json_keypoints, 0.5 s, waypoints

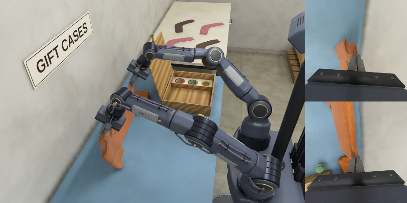R 718 -199 334, 49 0 -87, 87 -1 49, 4. L 722 186 334, 49 0 -87, 87 -1 49, 4. Base. Camera 280 912 1113, 22 -76 -61, -97 -25 -5
{"right": {"points": [658.5, -198.7, 438.6, 707.6, -198.5, 328.5, 728.1, -198.6, 340.1]}, "left": {"points": [662.8, 186.3, 438.2, 731.9, 185.8, 339.4, 711.2, 186.0, 327.8]}, "base": [0.0, 0.0, 0.000]}

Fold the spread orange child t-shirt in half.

{"right": {"points": [661.1, -198.0, 440.2, 712.0, -198.5, 331.0, 730.1, -198.5, 341.5]}, "left": {"points": [663.9, 185.5, 440.8, 732.8, 185.4, 342.0, 714.8, 185.6, 331.6]}}
